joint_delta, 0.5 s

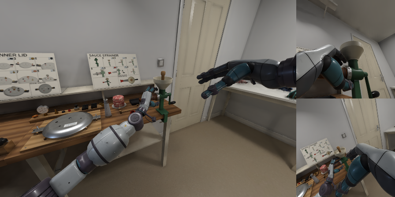R joints 76 58 3 140 67 -81 91, 607 -233 1170, 40 73 -55, 91 -38 16, 119, tips 21 -13 152, 30 130 154, 6 130 155. L joints 85 21 -52 94 -53 -25 118, 929 -109 998, 74 -64 -19, -37 -16 -92, 76, tips 22 -10 154, 30 -106 155, 6 -106 155. Torso joints 280. Base. Head -4 23. Camera 270 -6 1265, 92 -6 -39, -7 -100 0

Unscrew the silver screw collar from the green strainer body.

R498500501500500501500500 L499491505484486508510501t500500500i500500500m500501500
